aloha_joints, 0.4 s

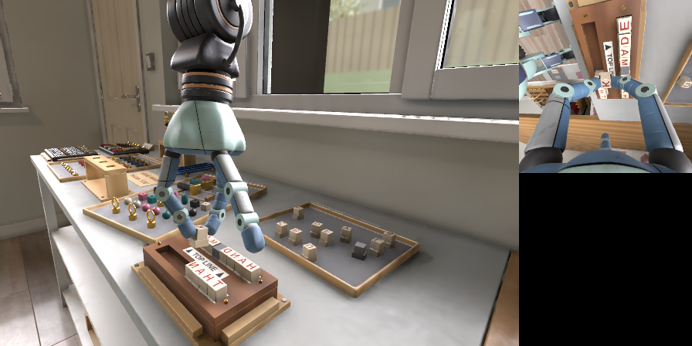R joints 1 17 120 -8 41 45, 354 -30 853, -14 -9 -99, 76 -64 -5, 81, tips 0 -16 147, 15 8 148, -97 56 127. Torso joints 212. Base. Camera 183 -297 1003, 69 68 -25, 71 -71 2
[0.018, 0.302, 2.088, -0.136, 0.716, 0.788, 0.57, 0.000, -0.016, 0.147, 0.015, 0.008, 0.148, -0.097, 0.056, 0.127, 0.212, 0.000, 0.000, 0.000]

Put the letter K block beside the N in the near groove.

[0.000, 0.291, 2.146, -0.154, 0.686, 0.694, 0.55, 0.000, -0.014, 0.146, 0.013, 0.005, 0.146, -0.098, 0.056, 0.126, 0.212, 0.000, 0.000, 0.000]
